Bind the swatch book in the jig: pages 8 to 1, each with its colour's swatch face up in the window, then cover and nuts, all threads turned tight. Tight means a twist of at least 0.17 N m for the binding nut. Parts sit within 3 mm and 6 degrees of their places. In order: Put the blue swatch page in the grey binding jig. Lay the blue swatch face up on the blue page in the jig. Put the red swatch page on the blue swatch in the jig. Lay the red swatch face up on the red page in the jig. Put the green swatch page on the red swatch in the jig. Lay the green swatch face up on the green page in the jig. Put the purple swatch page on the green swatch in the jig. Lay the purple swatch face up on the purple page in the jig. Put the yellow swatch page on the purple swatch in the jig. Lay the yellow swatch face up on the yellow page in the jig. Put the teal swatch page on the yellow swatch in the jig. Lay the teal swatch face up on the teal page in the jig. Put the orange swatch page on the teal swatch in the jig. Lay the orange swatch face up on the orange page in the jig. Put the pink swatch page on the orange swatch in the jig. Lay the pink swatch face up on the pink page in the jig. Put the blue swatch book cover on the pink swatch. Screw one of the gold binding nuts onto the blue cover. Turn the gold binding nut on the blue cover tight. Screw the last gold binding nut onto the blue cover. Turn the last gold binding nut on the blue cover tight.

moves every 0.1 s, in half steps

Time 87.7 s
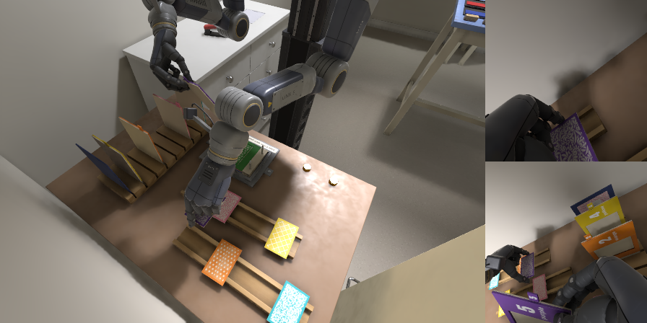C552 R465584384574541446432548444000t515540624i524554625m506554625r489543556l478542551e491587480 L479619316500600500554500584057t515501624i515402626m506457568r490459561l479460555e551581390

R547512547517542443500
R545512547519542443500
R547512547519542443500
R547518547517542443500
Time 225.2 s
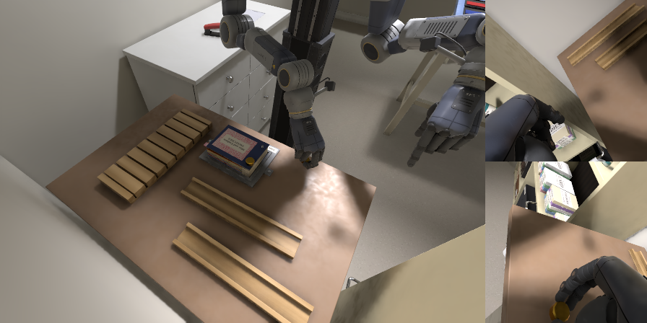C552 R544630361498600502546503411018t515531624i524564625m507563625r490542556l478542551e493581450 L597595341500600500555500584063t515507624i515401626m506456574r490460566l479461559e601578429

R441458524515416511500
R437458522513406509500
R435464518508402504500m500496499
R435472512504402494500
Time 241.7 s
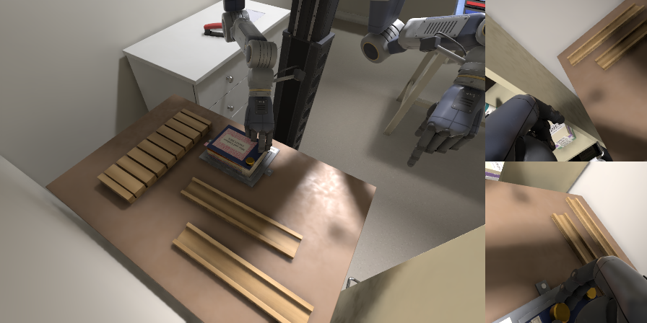C552 R515625369500600496492496400018t515530624i524563625m506563625r490543556l478541551e493586472 L597595341500600500555500584063t515507624i515401626m506456574r490460566l479461559e601578429

R498498500500596500500e542492461
R498498500500604500500
R498498500500612500500
R498496500500608500500t501508498i500497499m500496498
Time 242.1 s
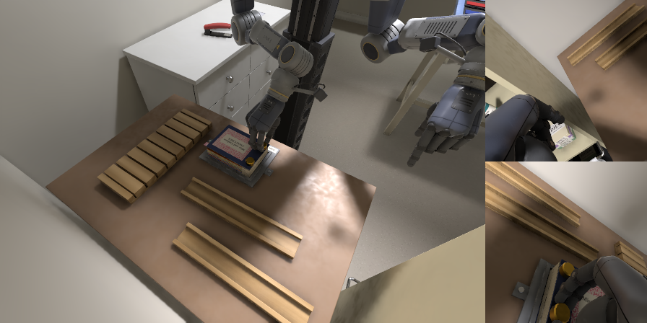C552 R515625369498600497425496434018t515530624i524563625m506563625r490543556l478541551e504583461 L597595341500600500555500584063t515507624i515401626m506456574r490460566l479461559e601578429

R498496502500566502500t500503500i500499500m500499500
R498496502500514502500t500499500i500501500m500501500
R496498502500454500500t501498500i500503500m500502500
R496500504502410500500t501497500i500504500m500503500
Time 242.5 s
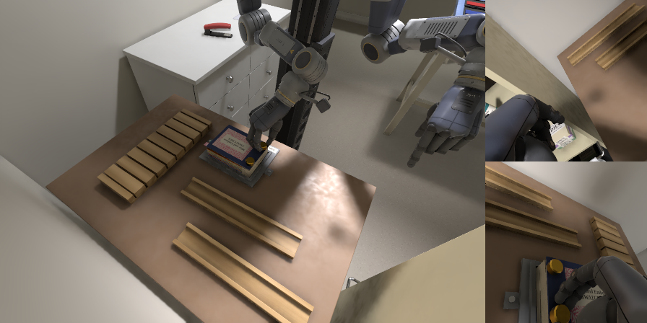C552 R515624369496600497417495445022t515527625i524564625m507564626r490543556l478541551e507582458 L597595341500600500555500584063t515507624i515401626m506456574r490460566l479461559e601578429

R496500506502392500500i500504500m500503500
R498500504500388500500
R500498502498396500500m500502500r500500503l500499503
R500498500498406500500i500501500r500499504e459506524
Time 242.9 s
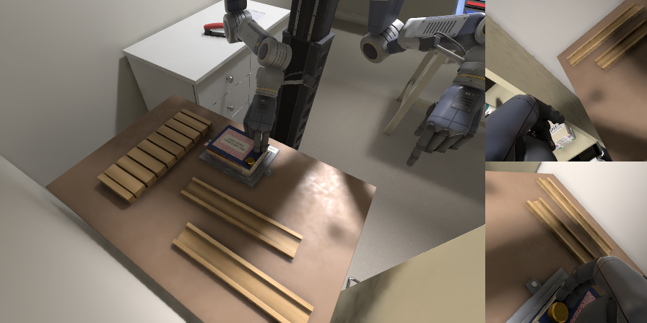C552 R514624369499600496481496402027t515526625i524568625m507568626r490543557l478541552e494586471 L596595342500600500555500584063t515507624i515401626m506456574r490460566l479461559e601578429

R500500500498412500500r500496505l501497504e464502506
R498500502500414498500r500498505l501499504e473500490
R500498504500412498500r499500504l501499504e474498471
R498498502500408498500r500501503
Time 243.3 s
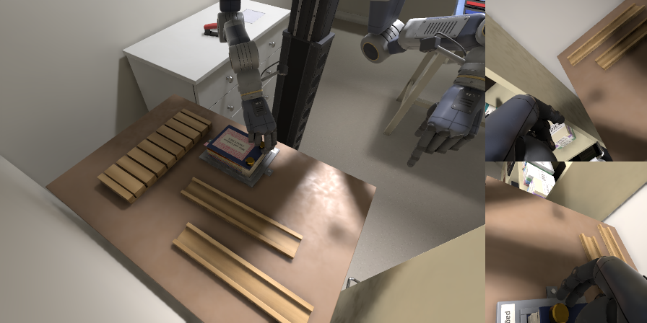C552 R515624369501600496546496411028t515526625i524568625m507568626r490541563l479539557e487586468 L597595341500600500555500584063t515507624i515401626m506456574r490460566l479461559e601578429

R496500502500404500500r500500502l500500502
R498500502500398498500r500500502e469476414
R500500500500390498500r500499501
R498498500500384500500t500506500i500495500m500494500r500499501
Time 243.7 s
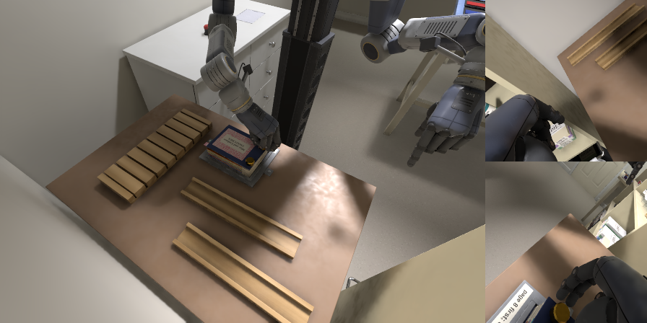C552 R515625369504600498595496468028t515526625i524568625m507568626r490541565l479539559e481581451 L597595341500600500555500584063t515507624i515401626m506456574r490460566l479461559e601578429

R498498502500382500500
R498496502502398500500t500506500i500495500m500494500
R500496502502444500500t500500499
R500496504500482500500t500505498i499498499m500497498
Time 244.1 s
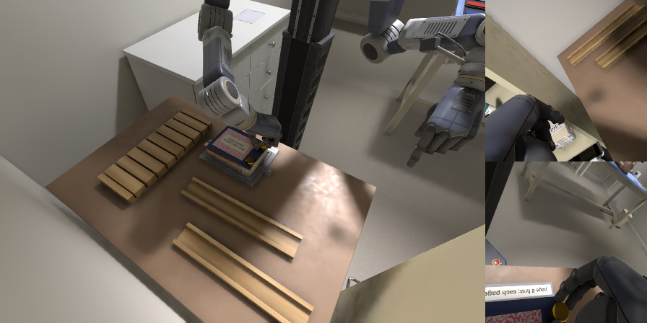C552 R514625369504600502593496536020t516529625i524564626m507563626r490540566l479539559e479568429 L597595341500600500555500584063t515507624i515401626m506456574r490460566l479461559e601578429

Rt500510497i499496498m500495497r500501498l500500498
Rt500514496i499495498m500495497r500500497l501500497
Rr500500497
R500498502500502500500t501511497r500500497l501501497
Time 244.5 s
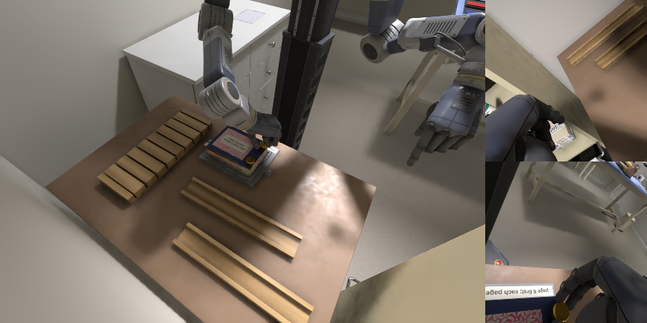C552 R514625369504600501593496537018t515531624i524564625m507563625r490540563l479539557e479568429 L596595341500600500555500584063t515507624i515401626m506456574r490460566l479461559e601578429

R500498502500536500500i499494499m499494498r500500497
R500498502500584500500r500500497l500500498
R498498506500610498500r500500497l500500498
R498496506498616498500
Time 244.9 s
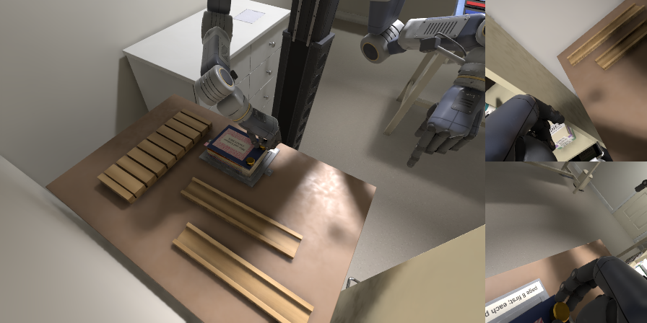C552 R514625369504600500599496486017t515531624i524564625m506563625r490540560l479540554e480579445 L597595341500600500555500584063t515507624i515401626m506456574r490460566l479461559e601578429

R500496504498614500500t502511497r500501497l500501498
R502496502500612500500
R502496502500604500500e539518580
R500496502498594500500r499501499l500501499e538510560
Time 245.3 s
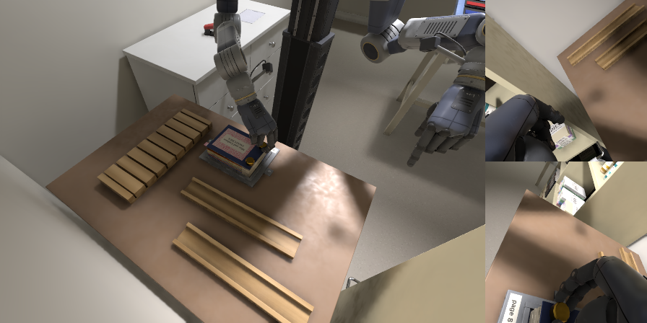C552 R514625369503600497556496417018t515531624i524564625m506563626r491541557l479541552e487586467 L597595341500600500555500584063t515507624i515401626m506456574r490460566l479461559e601578429

R500498502498586502500e526506540
R500498502498584502500t501509498i499495499m500495498r499501499l500501499e521502519
R500496502498584500500t501508498i499496498m501497498r500502499e524500503
R500496502500586500500t501509498m500496498e535496488
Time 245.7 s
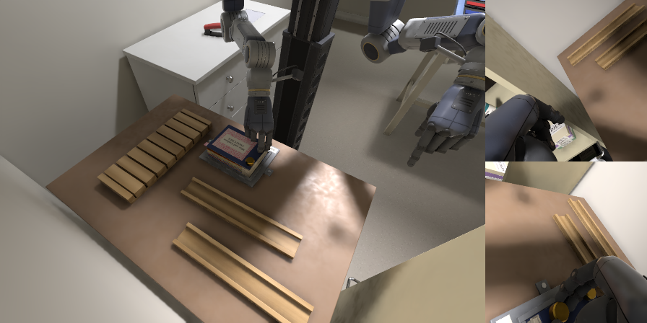C552 R514625369500600495495495400018t515530624i524564625m506563625r490542556l478542551e492587472 L597595341500600500555500584063t515507624i515401626m506456574r490460566l479461559e601578429

R500498502500596500500i499495498
R500498500500606500500t501510498e565484450
R500496500500612500500t501511497i499494499m500495498
R500496502500610500500t501510497i499496499m500497499
